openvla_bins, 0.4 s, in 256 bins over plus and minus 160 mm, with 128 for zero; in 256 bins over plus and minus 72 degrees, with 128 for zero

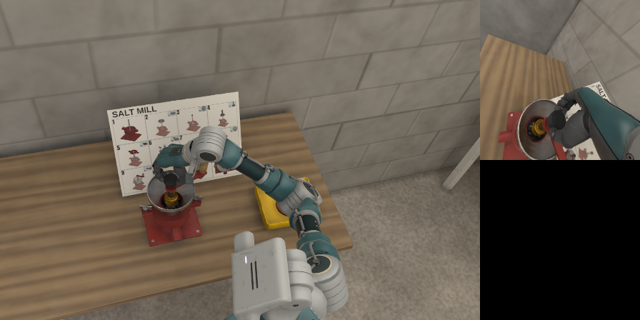R -196 53 1360, -10 58 81, -94 -32 11, 32, tips 16 22 124, 24 69 125, 6 69 125, -10 43 56, -22 42 51. Base. Camera 2153, 10 -59 -80

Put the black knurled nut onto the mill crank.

128 129 129 128 128 128 45 128 128 128 128 128 128 128 128 128 128 128 128 128 128 128 128 128 128
